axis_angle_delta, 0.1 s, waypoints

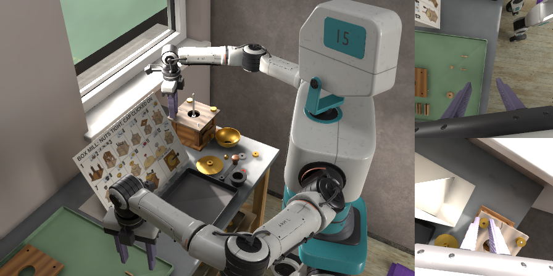R 611 -338 133, 0 0 -100, 6 -100 0, 24. L 470 400 227, 0 0 -100, -100 3 0, 64. Base. Camera 137 1009 1215, 18 -74 -65, -97 -24 0

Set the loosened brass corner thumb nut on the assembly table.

right position: 0.0 0.0 0.0; rotation: 0.00 -0.01 1.00 42.9; gripper: 0.0
left position: -0.1 0.0 0.0
base: 0.0 0.0 0.0
